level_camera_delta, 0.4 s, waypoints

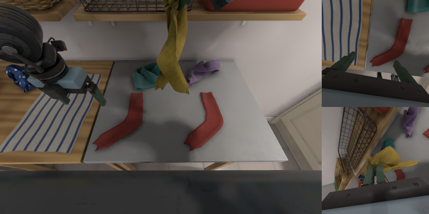R 37 80 304, -31 67 67, 69 65 -33, 7. L -241 312 234, 2 100 8, 100 -2 -6, 110. Base. Head 0 56. Camera 467, 0 83 56, 100 0 0

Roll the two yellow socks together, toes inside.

R500505519501517500499 L518493508519514496500 B500500500 E500499
